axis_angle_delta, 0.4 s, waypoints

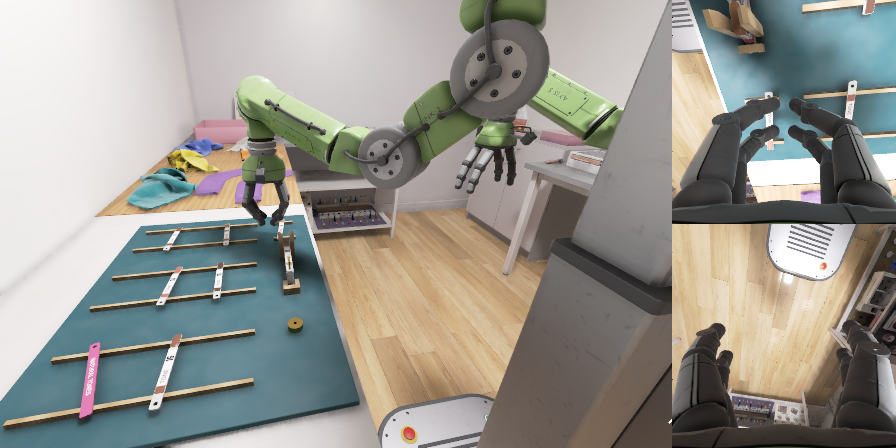R 333 -70 136, 0 0 -100, -28 96 0, 126, tips 18 -74 147, 18 74 147, -18 74 147, -18 -74 147. L 347 475 70, -1 0 -100, 9 100 0, 9, tips 18 13 146, 18 -12 146, -18 -13 146, -18 13 146. Base. Camera -317 451 370, 88 -18 -44, -19 -98 2

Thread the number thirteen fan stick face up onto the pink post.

right position: 0.0 0.0 0.0; rotation: 0.95 0.30 0.08 0.1
left position: 3.8 -2.8 -2.2; rotation: 0.21 -0.33 -0.92 1.4; gripper: 0.9; thumb: 0.0 0.0 0.0; index: 0.0 0.0 0.0; middle: 0.0 0.0 0.0; ring: 0.0 0.0 0.0
base: 0.0 0.0 0.0
